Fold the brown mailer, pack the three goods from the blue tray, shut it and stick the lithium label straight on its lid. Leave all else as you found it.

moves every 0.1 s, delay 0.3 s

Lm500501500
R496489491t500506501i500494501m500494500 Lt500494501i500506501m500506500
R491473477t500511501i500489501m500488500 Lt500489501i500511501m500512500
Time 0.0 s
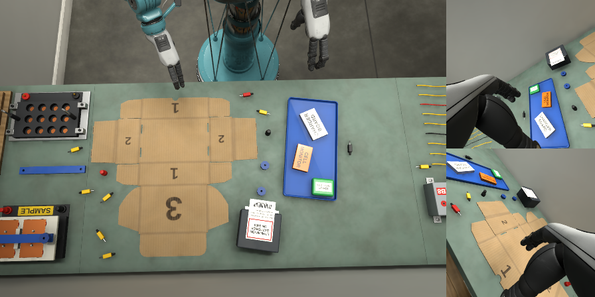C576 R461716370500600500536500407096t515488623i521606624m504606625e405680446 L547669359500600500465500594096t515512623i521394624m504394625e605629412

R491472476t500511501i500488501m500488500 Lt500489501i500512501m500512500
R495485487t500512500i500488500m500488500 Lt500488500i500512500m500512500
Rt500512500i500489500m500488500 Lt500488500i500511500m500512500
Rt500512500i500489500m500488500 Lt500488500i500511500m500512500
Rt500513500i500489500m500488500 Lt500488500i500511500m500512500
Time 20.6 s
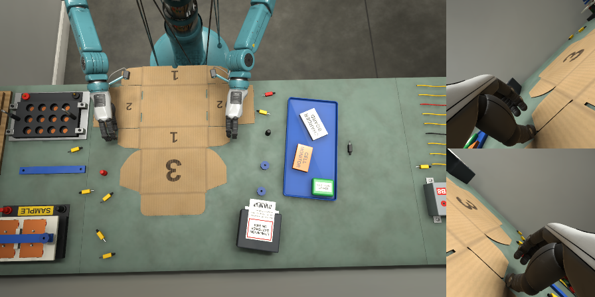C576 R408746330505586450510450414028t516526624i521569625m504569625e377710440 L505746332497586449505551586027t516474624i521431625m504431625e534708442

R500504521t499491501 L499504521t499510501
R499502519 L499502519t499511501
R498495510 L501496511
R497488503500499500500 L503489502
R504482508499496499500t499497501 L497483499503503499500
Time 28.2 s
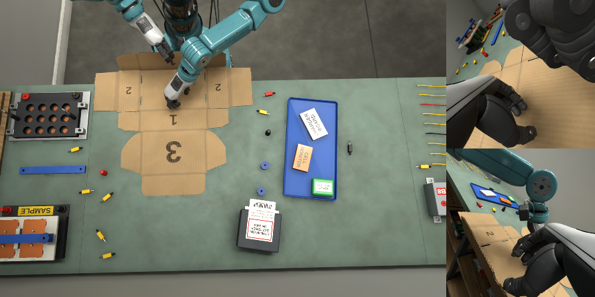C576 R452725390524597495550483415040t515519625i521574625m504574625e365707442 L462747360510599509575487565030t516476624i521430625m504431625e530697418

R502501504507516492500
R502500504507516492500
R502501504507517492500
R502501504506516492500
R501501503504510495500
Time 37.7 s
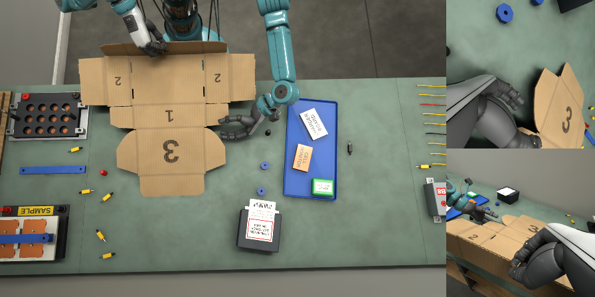C576 R454703381545588512504512401000t516537623i521550624m504550625e381705425 L496737328401507489490406533059t515490624i521416625m504416626e532691412

R500515506498500500500 L479500498
R500529512497500500500 L492501499m500499500
R500536515496500500500
R500538515495500500500
R500538515495501500500
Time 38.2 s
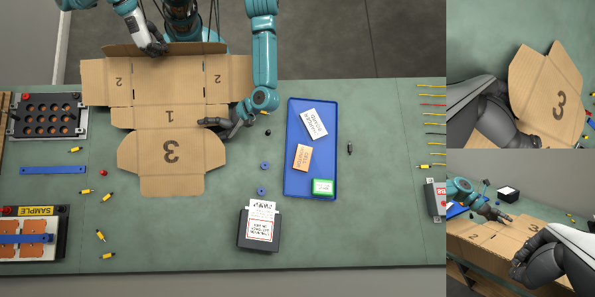C576 R454707382545589511504510401000t516537623i521550624m504550625e380706428 L483737327401510497490406534059t515490624i521416625m504416625e526688408

R500538515496501500500t501514495i499491496m501494496
R500535513496500500500
R499532510497500500500e488500521
R499526506
R500520502 Lm500498500
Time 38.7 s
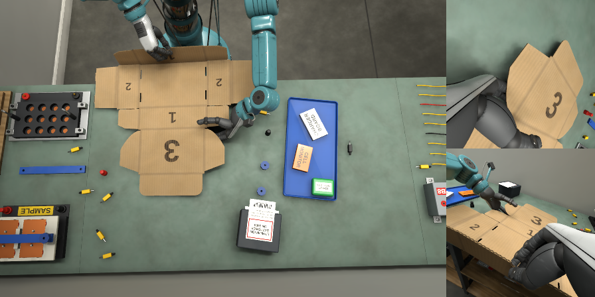C576 R454728390545589503503502400000t515536624i522549624m505551625e371710448 L483737327401510497489407534059t515490624i521415625m504416625e526688408

R500511500500500500500 Li500501501
R500504500
Lm499498500
hold
hold
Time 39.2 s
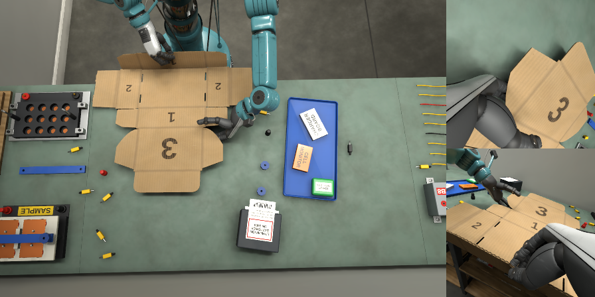C576 R454737391545589501503500400000t515536624i522548624m505551624e369710452 L483737327401510497489407534059t515490624i521415626m504416625e525688408

Li501501499
hold
hold
R500499500
Rt502516495i498493497
Li499500500
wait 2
R500500500t501508498i500497499m500497499
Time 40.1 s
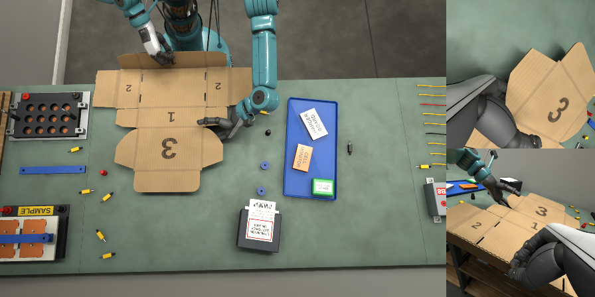C576 R454737392545589501503500400000t515536624i520549624m505551624e369710452 L483737327401510497489407534059t515490624i521416625m504416625e525688408

R500499500t501500500i501500500m500499500 Lm500498499
R500498500t500499500i500501500m500501500
R500496500t500499500i500502500m500502500
R500485499t500499500i500502500m500503500 Lm500498500
R500475498t500498499i500503500m500503500 Li501500500
R499476495500497502500t500491499i500512500m500511500
R499484493500492505500t500489500i500517501m500515501 Li501500501
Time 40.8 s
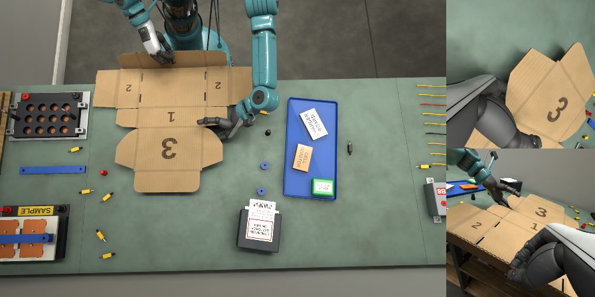C576 R454734392545589501503500400004t515533625i520551624m505553625e370710452 L482737327401510497489407534059t515490624i521416625m504416625e525688408

R498492490500488509500t500491500i501515501
R498498488500486511500t500497500m499507500
R498501487500485512500t500501500m499503500
R498503486499484512500 Li499501499
R497503486499484512500
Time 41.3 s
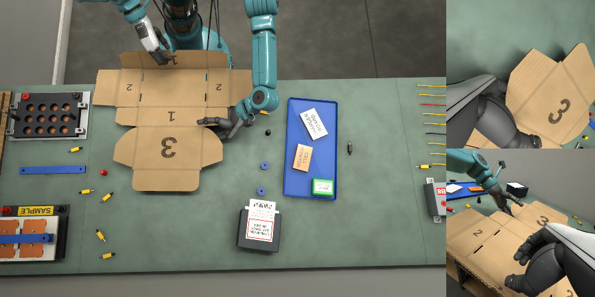C576 R453726389537593506515500401029t515523624i521567625m505568625e370709443 L483737327401510497489407534060t515490624i522415626m504416625e525688408

R497503486500484511500
R498503486500484511500 Lm500498501
R498504486500484512500
R499504487499484512500
R499506487499484511500
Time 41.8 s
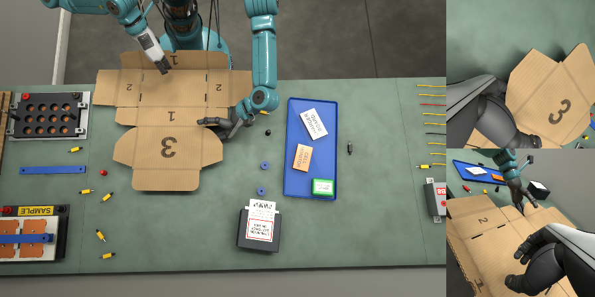C576 R450728381511599513544506411030t515524624i521569625m504569625e371702426 L483737327401510497489407534059t515490624i521416625m504415625e525688408

R500509486499484508500
R501512484498483504500
R502517483497482500500 Lm499499499
R503522483497482497500
R504523483497482496500 Li500499501m499499499
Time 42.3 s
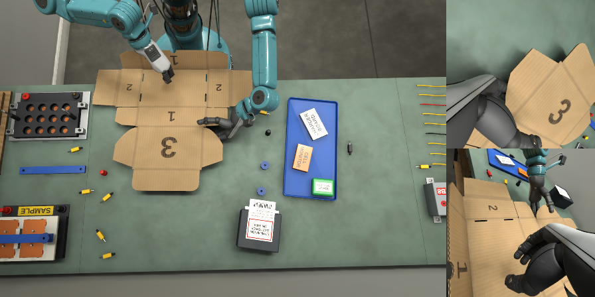C576 R449732375492599512565514425030t515524624i521569625m504569625e373697417 L483737327401510497489407534059t515490624i521416625m504415626e525688408

R504523484497483497500
R503521490498489498500
R501519496
R500517499
R499516500 Li501501500
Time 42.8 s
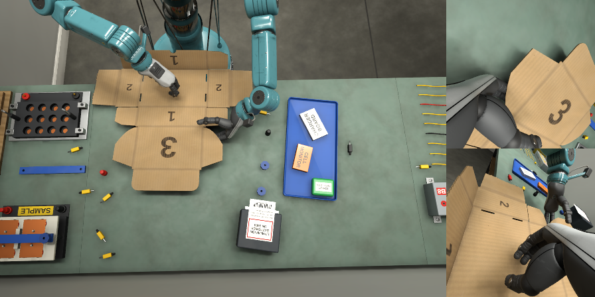C576 R451744366493600504586508449030t515524624i521569625m504569625e373695414 L483737327401510497489407534060t515490624i521415626m504416625e525688408

R499513501
Ri500501501 Li501502499
Ri500502501
Ri500503501m500503501 Li500503499
Ri500504501 Li500503500
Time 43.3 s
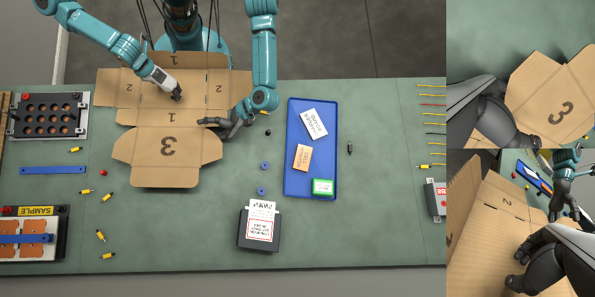C576 R452748365495600503586505449028t515524624i521567624m504567624e374696415 L483737327401510497489407534060t515490624i521414626m504415625e525688408

Rm500504501 L500498504496501501500
R497508502501499502500i500505502m500504502 L499494512489502501500e514524527
Re499498498 L498488518484502501500
Ri500506502 L497484521482502501500i499504500m500501500
L497482521481501500500
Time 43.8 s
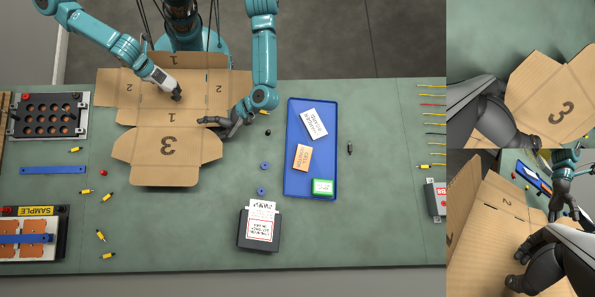C576 R452748365496600503586505450028t515524624i521567625m504569625e374696415 L483736329401510498490409541061t515490624i522414625m504414625e528693412

R498508501501499502500i501506501 L498482522481501499500i499505500m500503500
Ri501507501 L499483523481502500500
R498508501501499502500 L499486525481503501500m500504500
Rm499504501 L500488526481502501500i499504500
Ri500508501 L500490526481502501500m501505500
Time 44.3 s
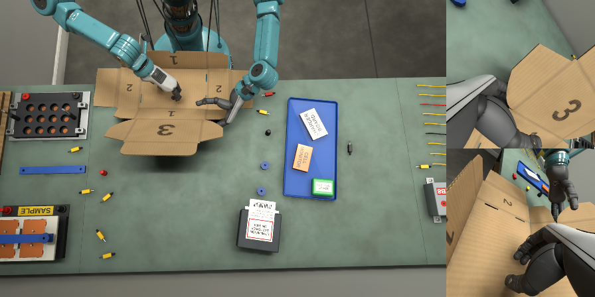C576 R452748365495600502587505451028t515524624i521567625m504569625e373695415 L482729339401511496489425566061t515490624i521415625m504413625e533703428

R498507502501499502500i500508502 L500493526481503501500
Ri500509502 L499497526481503502500i500501500m501506500
L500500526482503502500
R499508501i501509502 L500502526482504502500i500498500m500506500
L500502520485503501500m499506500
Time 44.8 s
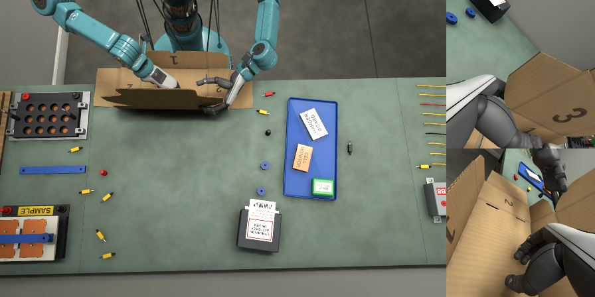C576 R452748365495600502588505452029t515524624i521568625m504569625e373695414 L482724352400509497493451587059t515490624i520419625m504413625e536709446

L500501510i501497500
Rm500503501
Ri501510501 Lm500506499
Ri501511501
Rm501502501 L499501498502500500500t500497500i500503500m500503499
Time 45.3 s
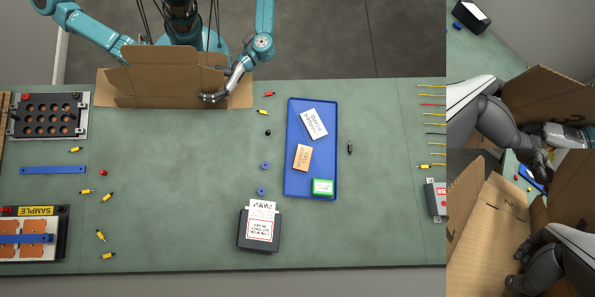C576 R452748365495600502588505453029t515524624i521568625m504570625e373695414 L482725361400507499497473596060t515490624i521416625m504415626e533712458

Ri500511502 L500500488508499500500t500491500i500509500m500501499
Ri500511502 L500500477516498499500t500488500i500512500
Ri500511502 L501501471520497499500t500489500i500512500
Ri500512502 L501502470520496499500t500501500i500499500m500502500
Rm500501502 L502506470520496498500t500498499i499500499m500503500
L503510470520497497500t500492498i499503499m500505500
L504514471520497497500t501486497i499509498m500505499
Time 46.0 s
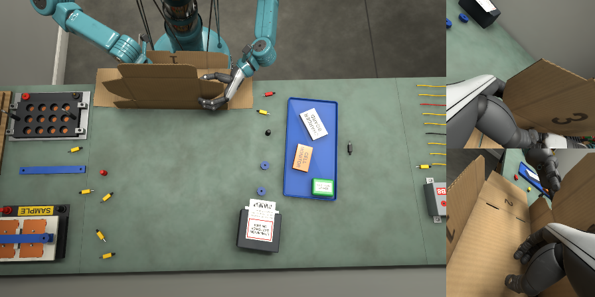C576 R452748365495600502588505453030t515524624i521568625m504570625e373695414 L482725352400508497494453588042t516479624i522427625m504415625e536709446

Rm500501501 L505515473520497497500t501489498
L508518479519497495500t501489498i500510498m500508499
L512520485518498493500t500492499i500508499m500508500
L518520494515499493500t500493499i500507500m500507500
L523518502511499493500t500494499i500506500m500506500
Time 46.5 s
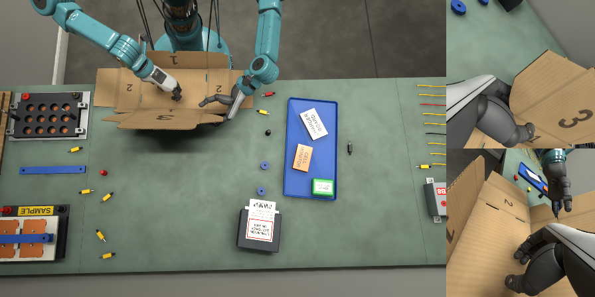C576 R452748365495600502588505453030t515524624i521569626m504570626e373695414 L484731338401513496487426566026t516468622i521432624m504422624e535702428

L528517509508499493500t499513503i500492502m500502501
Rm499501500 L528515512506500494500
Ri500511501 L518510508t499514503
hold
L502504501m499497501
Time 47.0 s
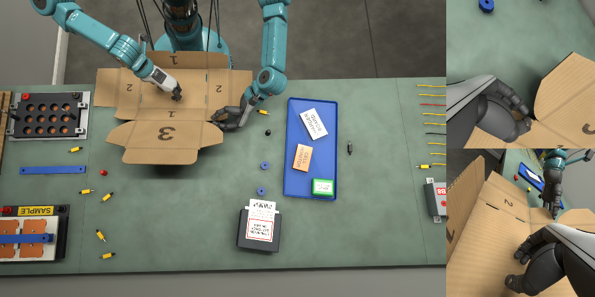C576 R452748365495600502588505453030t515524624i521569626m504570626e373695414 L493740338403525498477416549012t516462621i521439624m504431624e537699424

Lm499496501
Lm498495501
L500499504497500500500
Rm501500500 L498491510490501499500m498495500
L494483515485501498500m499496500
L490478517484500498500m501500500
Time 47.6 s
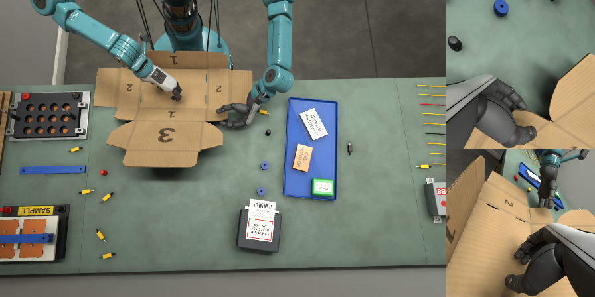C576 R452748365496600502588505453030t515524624i521570625m504570625e373695414 L497741340404528499475416547028t515476624i521431625m505433625e540698425

L484480517486499498500m501502500
L479483515487497497500i501502500
Ri501510502 L474488512487495495500m500503499
L471493510487494494500i501503500m500502500
L470498506486492494500
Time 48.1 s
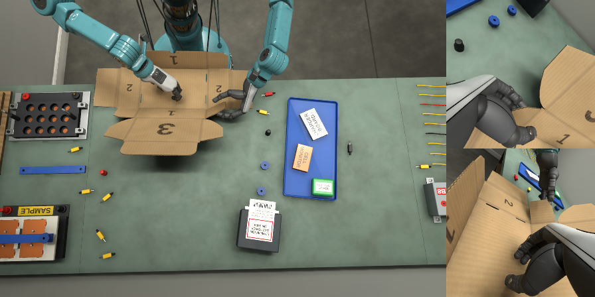C576 R452748365496600502588505453030t515524624i521569625m504570625e373695414 L493733348406532491470431566032t515476624i521429625m504429626e544705442

L470504502486491493500i500503500
L472509499486490493500e465513518
L475513496487490493500m500499500e466510515
L479516493487489494500i499500500e465508514
L481517492486489494500i499499500e458506514
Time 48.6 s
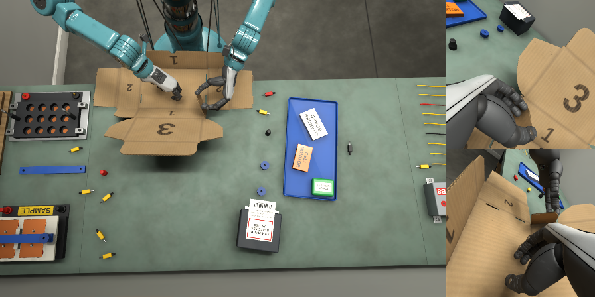C576 R452748365496600502588505453030t515524624i521569626m505570625e373695414 L479731350413538470454453575029t515476624i522432625m504431625e531712453

Le474503508
L502498501503502501500i500499500
L515489504511509505500
L521486505514511506500
L524488505515511507500
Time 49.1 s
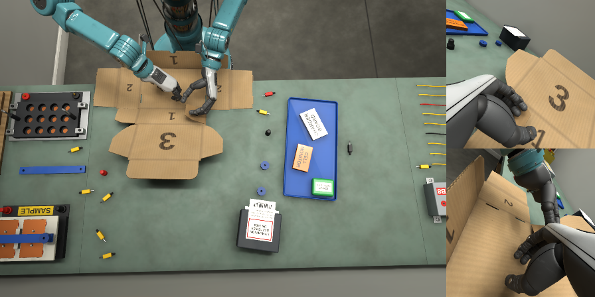C576 R452748365496600502588505453030t515524624i521570626m505570625e373695414 L470737347422537450439473575030t515476624i521431625m504431625e517714458

L527488503515511507500
L532489501513510506500
L536490501510510504500
Ri500510501 L534494507504511500500
L528500516497511494500
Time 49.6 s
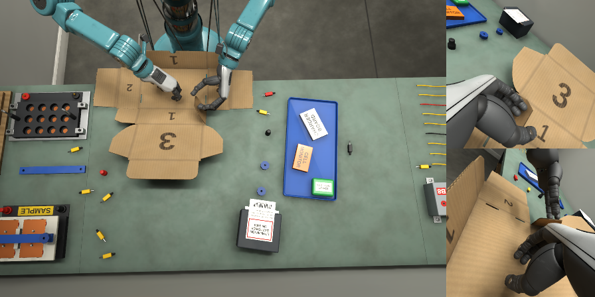C576 R452748365496600502588505453030t515524624i521569626m505570625e373695414 L480730351411537472456450575030t515476624i521431625m504430625e540708450

L523505522492512491500
R498508502 L521506525491513490500
L522506524491513490500
Rm499499500 L522507524491512489500
L520507525491512489500
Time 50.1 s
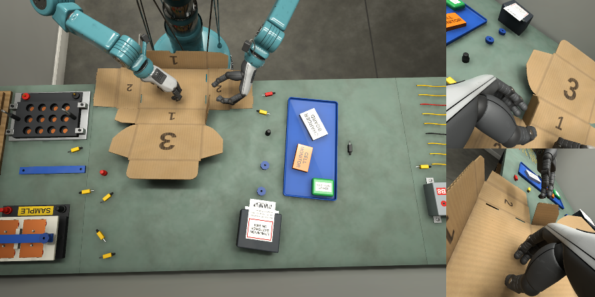C576 R452748365496600502588505453030t515524624i521569625m505570625e373695414 L497729359410544492469452582030t515476624i521431625m504430625e561697452

L518507526491512490500
L514508526491513490500
Ri501509501 L509509526491513489500
L503510526491512489500
Rm501500500 L499511527491512490500
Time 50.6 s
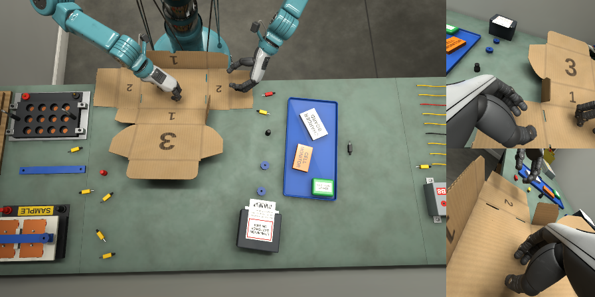C576 R452748365496600502588505453030t515524624i521570625m504569625e373695414 L507732371419558501479469593030t515476624i521431625m504430625e570689460

Ri501509502m501501500 L497512528491512490500
L496512528491513490500
L496509521493510492500
L498505510496505496500
Ri500508501
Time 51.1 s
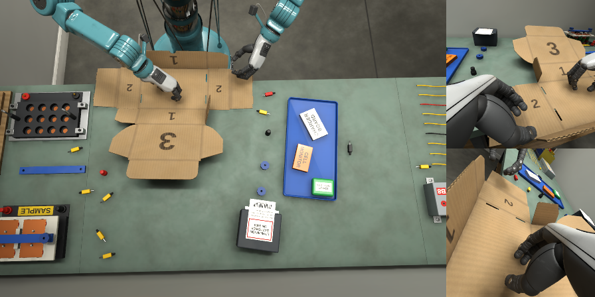C576 R452748365496600502588505453030t515524624i521570625m504569625e373695414 L509738386432573507497488599030t515476624i521431625m504430625e576682468

hold
hold
Ri500508502
L497501500501500499500
L482505499501501492500
L468507495500500487500
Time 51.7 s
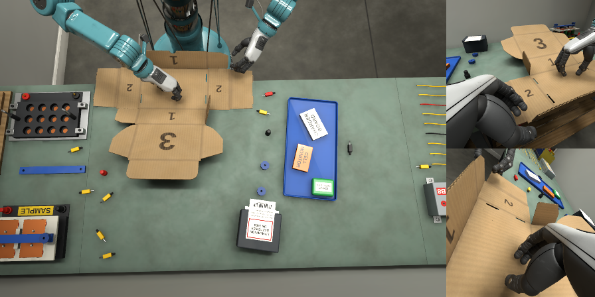C576 R452748365496600502588505453030t515524624i521570625m505570625e373695414 L508741391439579507505495600030t515476624i521431625m504430625e577680470

L472500483499499489500
L484492473
Ri501508501 L488489469
L483489471501500500500
L475491476502501500500
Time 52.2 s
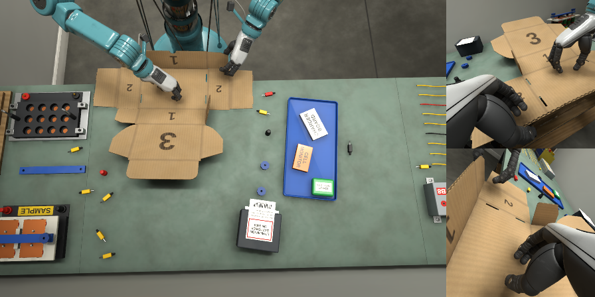C576 R452748365496600502588505453030t515524624i521570626m505570625e373695414 L498742387450586507504495600030t515476624i521431625m504430625e567693469

L470494481504503500500t501498500
L467499490508505499500t502498500
L466502498511506498500
L468506506512506497500t502498500
L472509512512506495500
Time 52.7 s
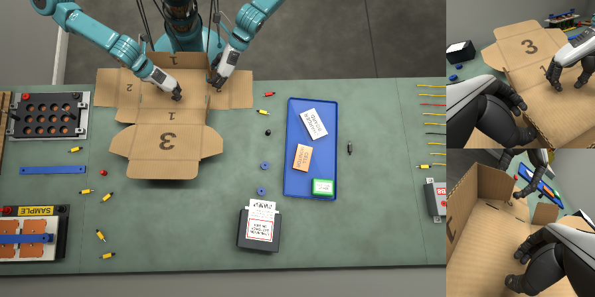C576 R452748365496600502588505453030t515524624i521569626m505570625e373695414 L485737375451586515508488599031t514477624i521431625m504430625e555701451

L478510516512506494500t502499500
Ri500508501 L485509515510505494500
L500501500500500500500
L516492484490495506500t501501501
L530489481485492507500
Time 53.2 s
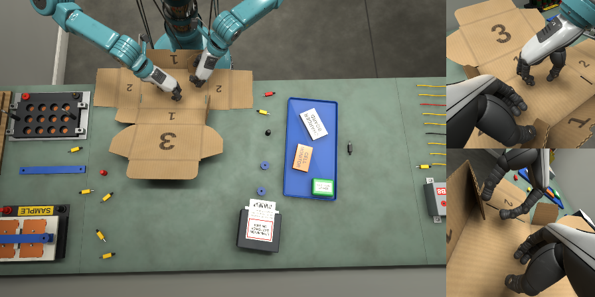C576 R452748365496600502588505453030t515524624i521569626m505570625e373695414 L473741382461585537516467593028t516474624i521431625m504430625e545704440

L536490486485493506500
L533490493488499503500t499501500
L526487496491506501500
L517484496493512499500
L510481495495517498500
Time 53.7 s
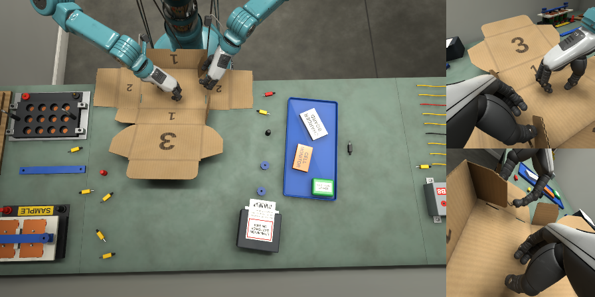C576 R452748365496600502588505453030t515524624i521570625m505570625e373695414 L484737375452586516510487599029t516475625i521431625m504430625e553702448

Ri501508501 L507480494496519498500
L506481493497519498500
L503484491497519498500
L501488489496520497500
Rm499500500 L499492488496520498500
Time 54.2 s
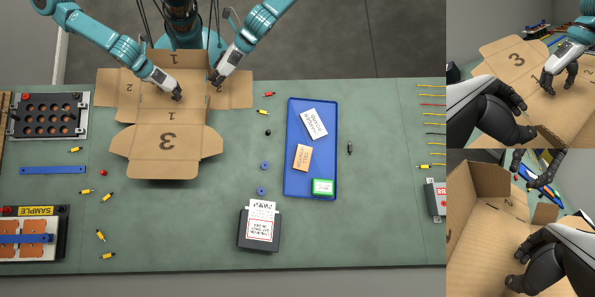C576 R452748365496600502588505453030t515524624i521570625m505570625e373695414 L491728373458589519535497594030t515476625i521431625m504430625e563693446

L497495487496519498500
L496497486496519498500
Ri500507501m500499500 L494498485496520497500
Ri500507502 L494499484496520497500
L494499484496519498500
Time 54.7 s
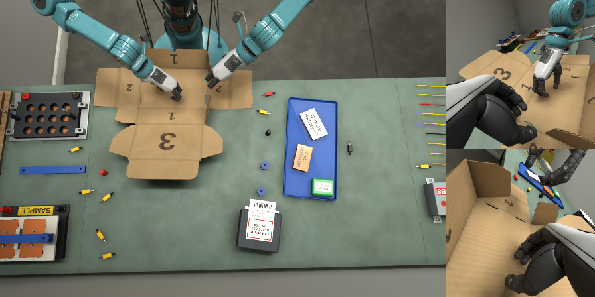C576 R452748365495600502588505453030t515524624i521570625m504570625e373695414 L492723368469592525565501576030t515476625i521431625m504430625e563688434

L494499484496519498500
L494499485496519497500
Rm500501500 L494499484496519497500
L494500485496519498500
L494499484496519498500
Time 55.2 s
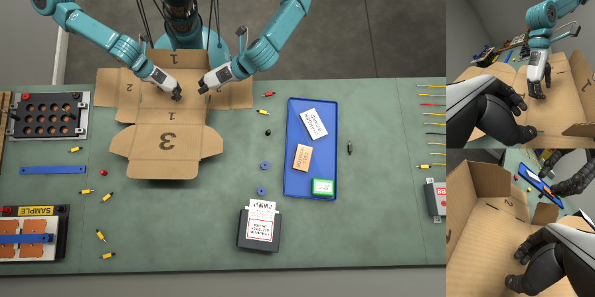C576 R452748365496600502588505453030t515524624i521569625m504569625e373695414 L489722360483595527587502549030t515476625i521431625m504430625e554686420

L494499485495519497500
L494499484495519497500
L495500486496518498500
Ri501507501 L497499490498512499500
L499500496
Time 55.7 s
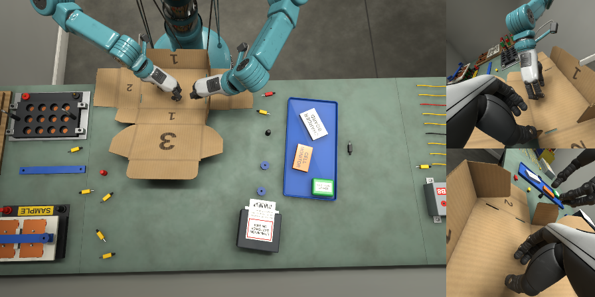C576 R452748365496600502588505453030t515524624i521569626m504570625e373695414 L486722352497597522599500513030t515476625i521431625m504430625e540679405

hold
hold
hold
hold
L500501498
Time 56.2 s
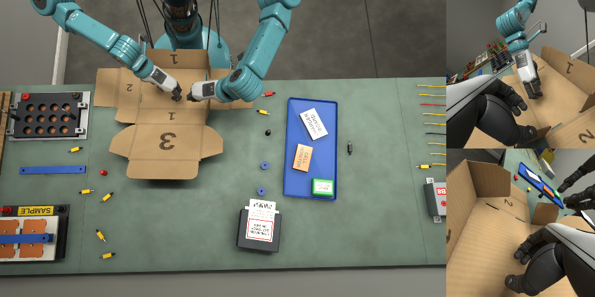C576 R452748365496600502588505453030t515524624i521569625m504570625e373695414 L485721349500598521600499502030t515476625i521431625m504430625e535676402

hold
L499501499
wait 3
Ri500507502 L504513499t500496499i500502500m500501500
L507525499t500492498i500504499m500502499
L505528499t500497500i500501500m500501500
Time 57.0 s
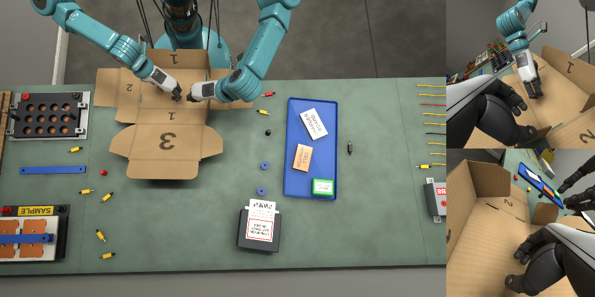C576 R452748365496600502588505452030t515524624i521569625m504570625e373695414 L485722349500598521600499503030t515476625i521431625m504430625e535676402

L501523499t500501500m500501500
L499520499
L499518499m500501500
L499512499
Ri500507501
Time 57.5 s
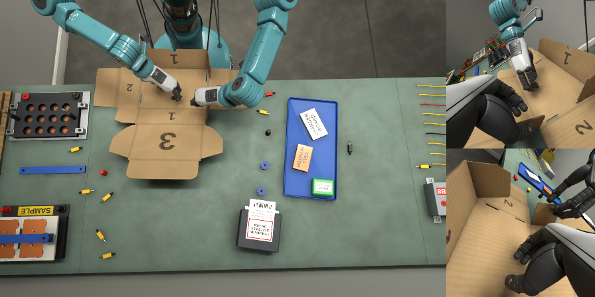C576 R452748365496600502588505453030t515524624i521569626m504570625e373695414 L487731349500598521600499502024t515472624i521433625m504432625e533678402

hold
hold
Lt500496500i500505500m500505500
hold
Li500505500m500505500
Ri501508500 Lt500497500i500505500m500505500
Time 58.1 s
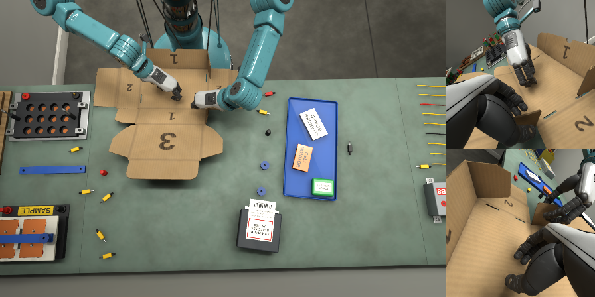C576 R452748365496600502588505453030t515524624i521569626m504570625e373695414 L486736349500598521600499503026t515473624i521433625m504433625e531679402

Lt500497500i500505500m500505500
Lt500497500i500506500m500505500
Lt500497500i500506500m500505500
Ri501507502 Lt499496500i500506500m500505500
Li500506500m500505500
